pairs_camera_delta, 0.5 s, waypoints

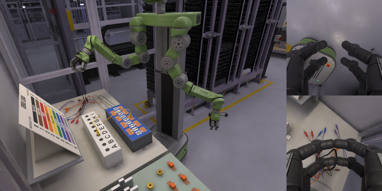R -495 -178 1224, -53 85 1, -83 -52 18, 0, tips 18 -5 131, 18 5 132, -18 9 131, -18 -5 132. L 565 253 1365, 6 87 49, -21 49 -85, 26, tips 18 21 147, 18 -21 147, -18 -21 147, -18 21 147. Base. Camera 1586, -6 -87 -49

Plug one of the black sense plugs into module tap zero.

R: position x=-21 y=-103 z=-33 rotation rx=-4.4 ry=-5.6 rz=+15.7 thumb thumb_x=+0 thumb_y=+7 thumb_z=-5 index index_x=+0 index_y=-11 index_z=-7 middle middle_x=+0 middle_y=-9 middle_z=-5 ring ring_x=+0 ring_y=+10 ring_z=-6 | L: grip=-1 thumb thumb_x=+0 thumb_y=+0 thumb_z=+0 index index_x=+0 index_y=+0 index_z=+0 middle middle_x=+0 middle_y=+0 middle_z=+0 ring ring_x=+0 ring_y=-1 ring_z=+0 | base forward=+0 left=+0 turn_left=+0.0
